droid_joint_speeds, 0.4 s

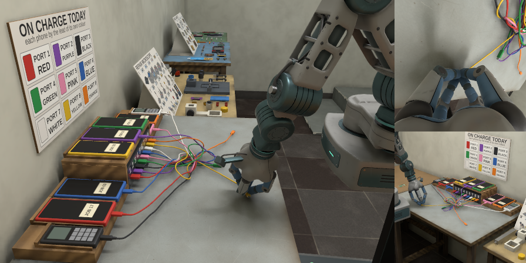R joints -88 68 34 130 26 13 126, 387 125 31, 15 -40 -90, -42 -85 31, 0, tips 0 -8 156, 10 0 157, 0 7 157, -16 0 160. Torso joints 597. Base. Camera 432 862 530, 11 -90 -42, -99 -12 0

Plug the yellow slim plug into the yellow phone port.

[-0.01, -0.01, 0.00, 0.00, 0.00, 0.01, 0.01, 1.00, 0.000, -0.014, 0.009, 0.022, 0.000, 0.017, 0.000, 0.022, 0.017, -0.020, 0.000, 0.020, 0.000, 0.000, 0.000, 0.000]
